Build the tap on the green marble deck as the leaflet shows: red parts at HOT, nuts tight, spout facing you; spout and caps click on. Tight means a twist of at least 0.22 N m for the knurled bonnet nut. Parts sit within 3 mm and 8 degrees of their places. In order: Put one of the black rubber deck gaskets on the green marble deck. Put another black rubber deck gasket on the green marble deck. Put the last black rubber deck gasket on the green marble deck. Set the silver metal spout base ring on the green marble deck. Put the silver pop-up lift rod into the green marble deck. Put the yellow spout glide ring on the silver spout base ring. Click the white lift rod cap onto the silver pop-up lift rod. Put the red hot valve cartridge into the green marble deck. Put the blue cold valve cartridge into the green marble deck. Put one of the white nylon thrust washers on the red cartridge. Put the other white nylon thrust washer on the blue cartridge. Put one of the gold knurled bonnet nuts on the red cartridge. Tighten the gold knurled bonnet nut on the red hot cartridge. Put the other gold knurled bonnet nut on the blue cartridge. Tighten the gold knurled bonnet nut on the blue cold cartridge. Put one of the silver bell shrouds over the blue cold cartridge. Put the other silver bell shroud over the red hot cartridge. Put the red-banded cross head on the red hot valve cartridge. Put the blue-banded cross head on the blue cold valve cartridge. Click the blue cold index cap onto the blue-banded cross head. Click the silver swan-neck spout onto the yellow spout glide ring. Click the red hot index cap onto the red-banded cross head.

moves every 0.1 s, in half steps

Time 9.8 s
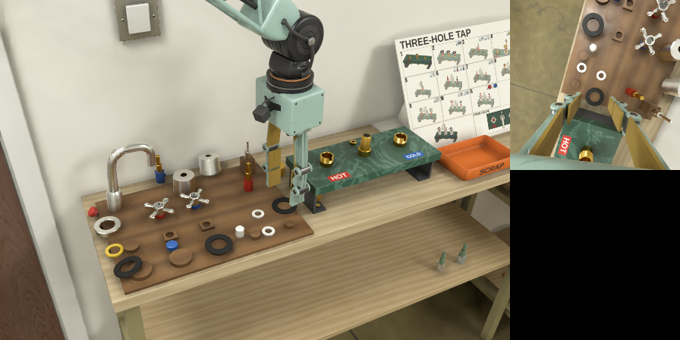C535 R516666471500600500443500582070e435518412

R502528501
R503536499
R501534498
R500526500
R499514502
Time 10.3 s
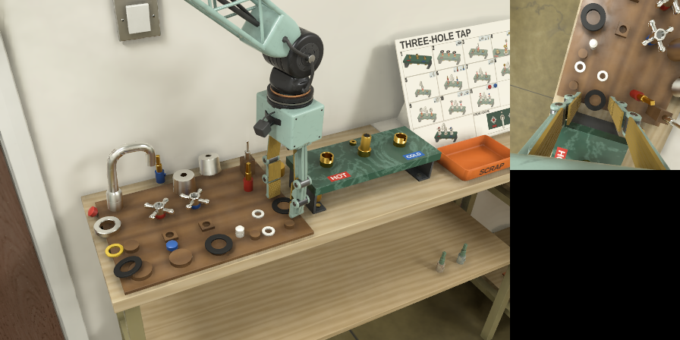C535 R516674470500600500443500582070e437524413

R500508500
hold
hold
hold
R500502500500500500490
R500502500500500500490
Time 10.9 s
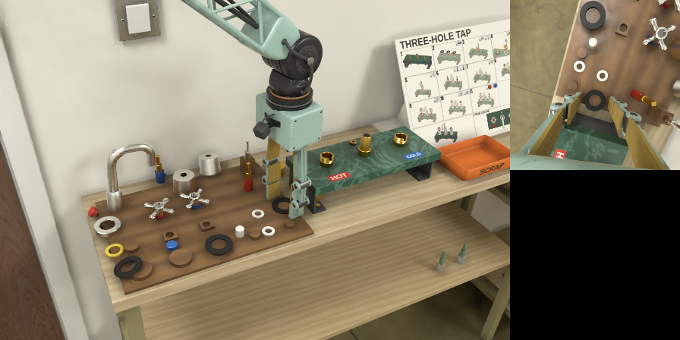C535 R516675471500600500443500582070e437524413

R500502500500500500490
R500504500500500500490
R500504500500500500490
R500504500500500500490
R500504500500500500490
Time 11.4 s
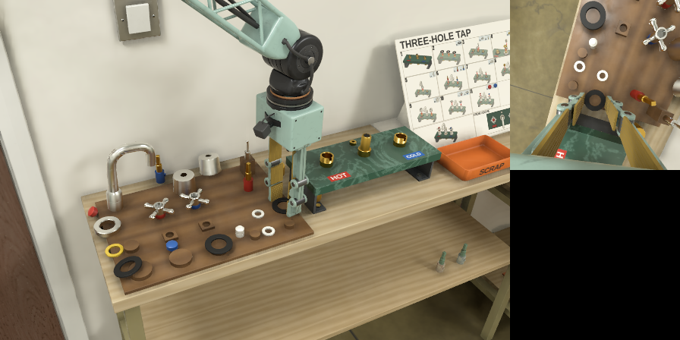C535 R516674471500600500443500582052e437524413

hold
hold
hold
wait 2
R500496500500500500507
R500484500501500498500
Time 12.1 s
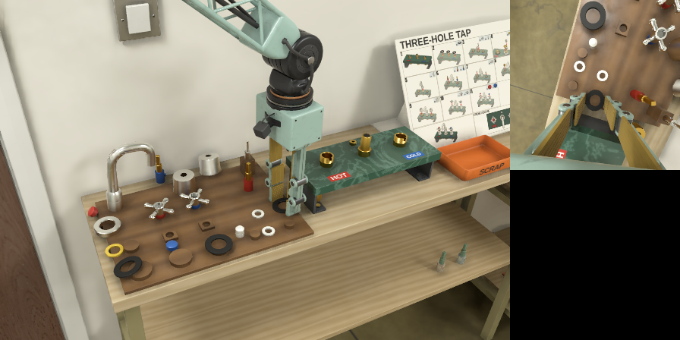C535 R516674471500600500443500582048e437524413

R500458500502500497500
R500434500504498493500
R503414502509498489500
R510406506511500485500
R528414516512500484500
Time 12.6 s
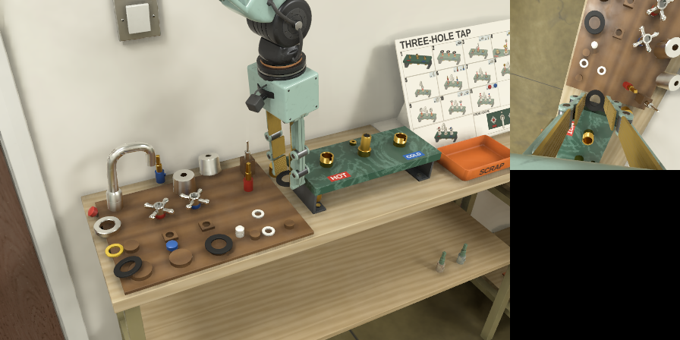C535 R518654472511599508442500582048e431505409

R546436529512498484500
R565462543513498482500
R577478550514498480500
R569494545513500482500
R552506533511500485500
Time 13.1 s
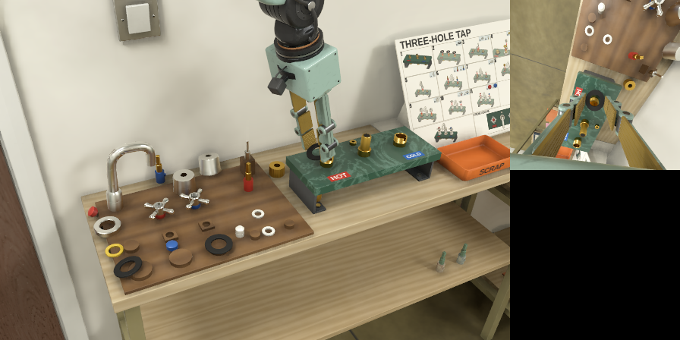C535 R534646483523596517442500581048e431505408

R532508521507500488500
R514512508
R503510502502500497500
hold
hold
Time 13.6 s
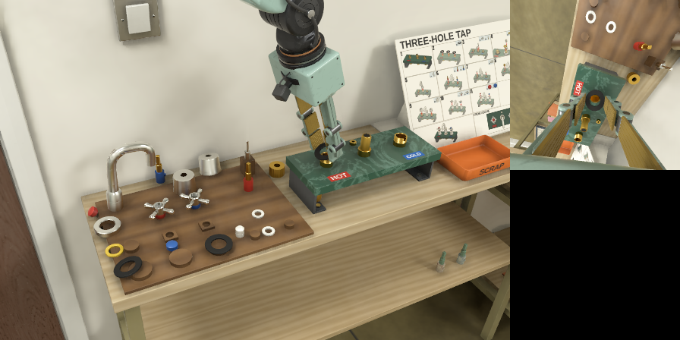C535 R537648484527594520441500581048e432507409

hold
R499508502
R499512502
R502514501499500502500
R502510501498500503500
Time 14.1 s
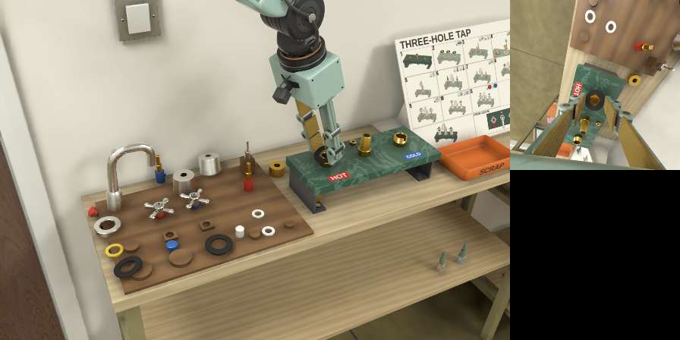C535 R537650485526595519441500581048e433509409

R505508503496500507500
R506504506491500511500
R506504506489500515500
R506502506488500516500
R507504504489498515500
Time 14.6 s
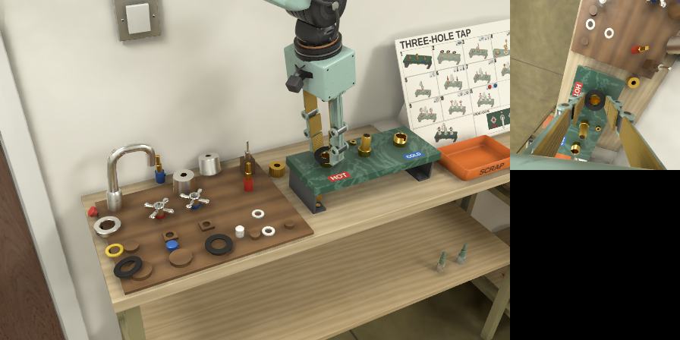C535 R539651485516598511442500581052e437522412

R505506503489498515500
R503508502492500514500
R501512503493502512500
R500522500496500507500
R500528500
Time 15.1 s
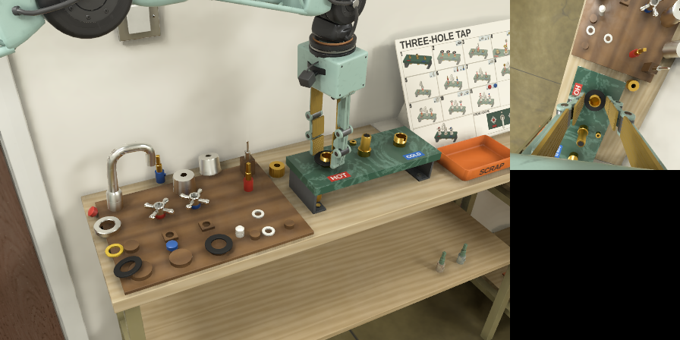C535 R539653486505600503441500581054e441544415

R498524499500500500490
R497518501
hold
hold
hold
hold
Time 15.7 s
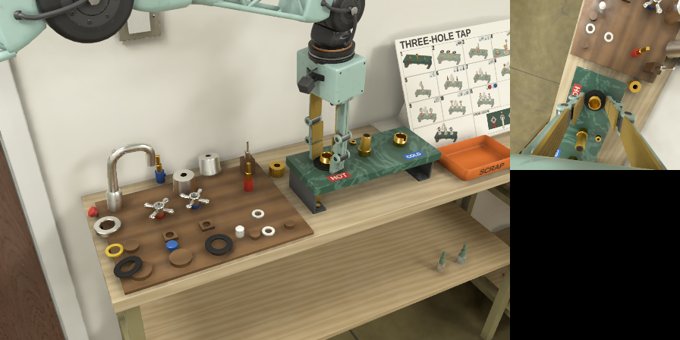C535 R539656486505600503441500581054e441546416

R500502500499500502512
hold
hold
hold
hold
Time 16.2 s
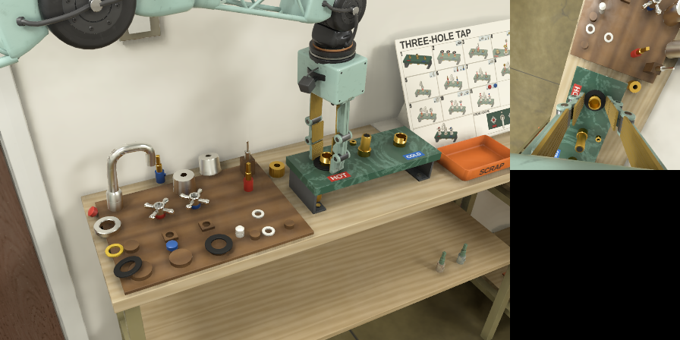C535 R539656486504600503441500581054e442548416

hold
hold
hold
R500498500
R498490499
R491482495500502500504
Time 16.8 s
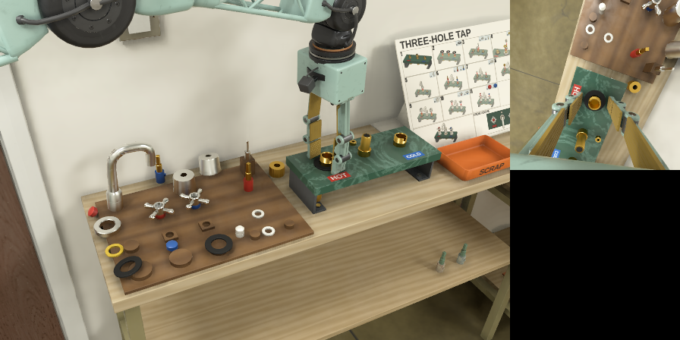C535 R539656486504600503441500581066e442547416

R482474487500504500500
R463478476499508502500
R443484462497514505500
R426492452496518507500
R419500445496522507500
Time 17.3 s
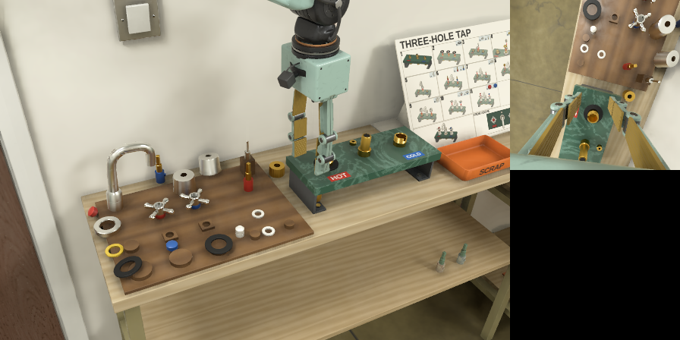C535 R530652480503600502448500585070e437522413

R413502442495522509500
R411504443494522510500
R412506444494522510500
R413506442496522511500
R413506442496522511500
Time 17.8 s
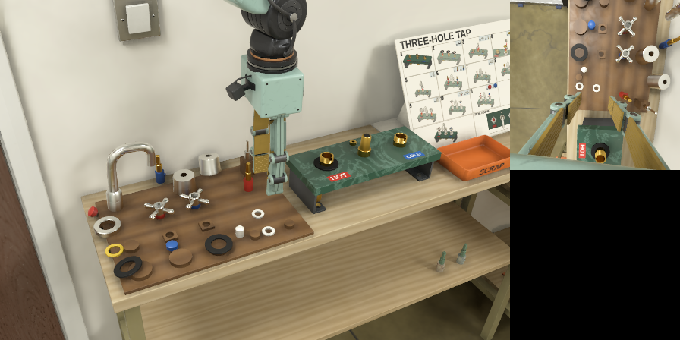C535 R506653464499600500467500594070e428498407

R413506442495522513500
R412506444495522513500
R415506443497522512500
R415506443497522512500
R413506442497522512500
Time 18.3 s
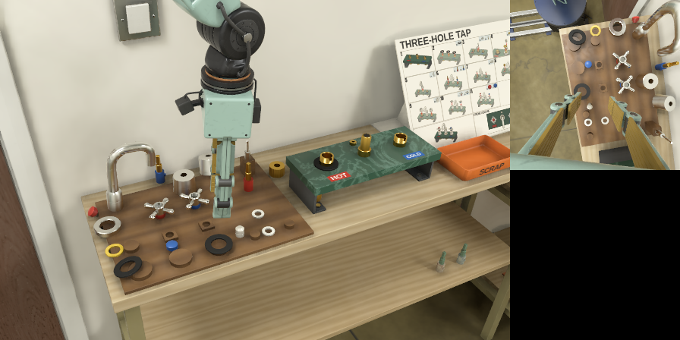C535 R480655447491600500489499599070e422484401

R414508445497520512500
R414506445497522512500
R414508445497522512500
R414508445497522512500
R416510446499520513500
